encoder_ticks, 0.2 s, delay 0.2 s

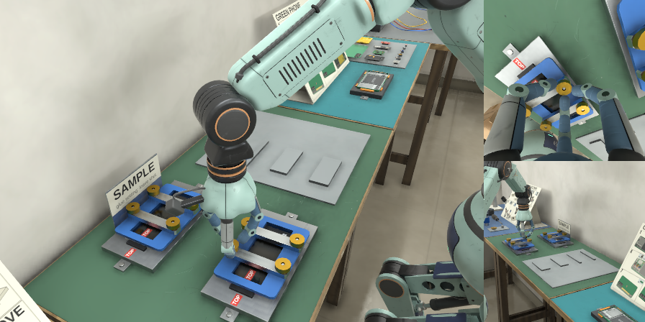R joints -44 33 83 -10 57 114, 395 387 56, 0 -1 -100, 41 -91 1, 26, tips 0 -22 146, 9 17 144, -18 11 146. Torso joints 146. Base. Camera 137 805 554, 40 -73 -56, -88 -47 -2
1548,2419,2994,1933,2693,3351,26,0,-22,146,9,17,144,-18,11,146,146,0,0,2048

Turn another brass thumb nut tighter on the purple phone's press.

1539,2345,3086,1935,2671,2831,32,0,-24,146,21,13,146,-21,12,147,146,0,0,2048
